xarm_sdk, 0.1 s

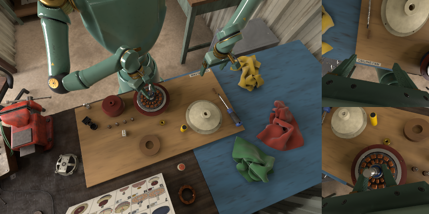R 424 -5 120, 41 28 -87, 56 -83 0, 34. L 427 304 163, -1 0 -100, 0 -100 0, 94. Base. Camera 770 -78 801, -36 13 -93, 34 94 0
right.set_servo_cartesian([424.5, -5.0, 120.1, 180.0, -30.1, 34.2])
right.set_gripper_position(263)
left.set_servo_cartesian([427.0, 303.6, 163.0, 180.0, 0.6, 0.0])
left.set_gripper_position(724)
base.move(0.0, 0.0, 0.0)

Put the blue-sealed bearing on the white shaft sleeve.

right.set_servo_cartesian([424.9, -4.9, 101.6, 180.0, -30.3, 34.2])
right.set_gripper_position(240)
left.set_servo_cartesian([427.1, 303.7, 162.9, 180.0, 0.6, 0.0])
